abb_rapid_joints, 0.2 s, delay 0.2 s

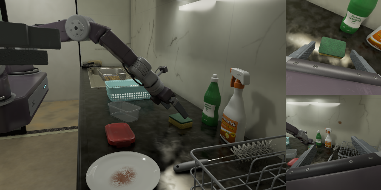R joints 103 23 129 63 100 8, 248 -401 354, 96 27 -7, 28 -92 29, 110. L joints -28 69 61 118 -30 91, 672 -6 71, 67 14 -73, 21 -98 0, 110. Torso joints 721. Camera 302 -736 377, 28 92 -29, 96 -28 2
T_ROB_R: MoveAbsJ [102.6,22.7,129.0,62.7,99.5,8.3], vmax, fine, tool0;
T_ROB_R: g_MoveTo 110.0;
T_ROB_L: MoveAbsJ [-27.7,69.2,60.5,117.5,-29.5,90.8], vmax, fine, tool0;
T_ROB_L: g_MoveTo 109.7;
Set_torso [720.9];

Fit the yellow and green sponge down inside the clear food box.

T_ROB_R: MoveAbsJ [102.6,22.7,128.9,62.7,99.5,8.3], vmax, fine, tool0;
T_ROB_L: MoveAbsJ [-27.2,71.9,57.2,118.3,-29.4,89.3], vmax, fine, tool0;
